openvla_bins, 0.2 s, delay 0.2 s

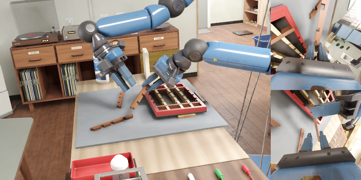R -23 -17 1060, 60 80 0, 65 -48 -59, 27. L 45 -15 1109, -64 48 60, -68 -72 -15, 15. Base. Camera 499, -8 -93 -37

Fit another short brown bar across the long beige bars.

128 128 128 128 128 128 73 127 127 129 125 130 131 0 128 128 128
